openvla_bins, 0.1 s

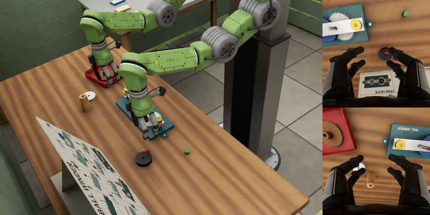R -215 -116 1396, 11 74 67, 64 46 -61, 57, tips 18 -37 147, 18 36 147, -18 36 146, -18 -36 147. L -53 68 1170, 10 73 67, 43 58 -69, 56, tips 19 36 147, 18 -36 146, -18 -35 146, -18 35 146. Base. Camera 1780, -10 -74 -67

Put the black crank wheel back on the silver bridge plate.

109 127 132 125 108 110 117 128 128 128 128 128 128 128 128 128 128 128 128 124 138 122 127 122 123 116 128 128 128 128 128 128 128 128 128 128 128 128 128 128 128
